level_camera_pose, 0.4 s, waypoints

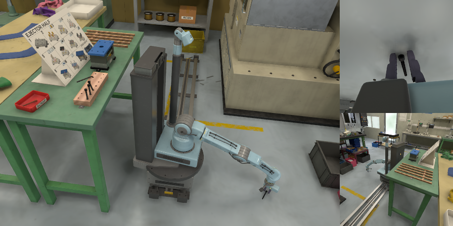R 776 1585 1083, 0 100 0, 79 0 -61, 22. Base. Camera 1597, 3 63 78, 100 -4 0
R694896521500600500579500439022 B500500500

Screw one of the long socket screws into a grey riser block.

R694896520500600500579500439000
